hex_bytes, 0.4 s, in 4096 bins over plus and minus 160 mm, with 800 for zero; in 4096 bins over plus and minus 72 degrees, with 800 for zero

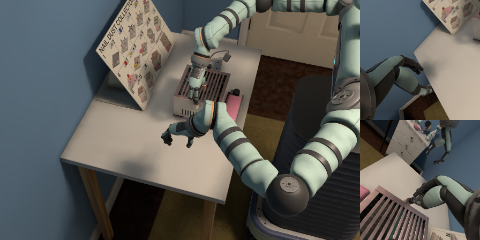R 61 1020 911, 0 100 -1, -42 -1 -91, 0, tips 13 34 103, 19 46 105, 5 45 105. L 4 997 703, 1 100 0, 97 -1 -26, 45, tips 13 -11 105, 20 -68 106, 6 -68 105. Base. Camera 1166, 1 78 62, 100 -1 0

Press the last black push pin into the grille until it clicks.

803805854800800800F5380080080080080080080080080080080080080080080070D800800800800800800800800800800800800
